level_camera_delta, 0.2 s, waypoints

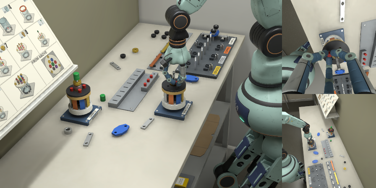R 101 834 1433, 0 100 0, -42 0 91, 7, tips 0 -10 146, 11 6 145, -10 6 146. Base. Camera 977, -2 52 85, 100 4 0

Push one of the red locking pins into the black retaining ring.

R500505500500500500493t500507496i491494495m509495495 B500500500
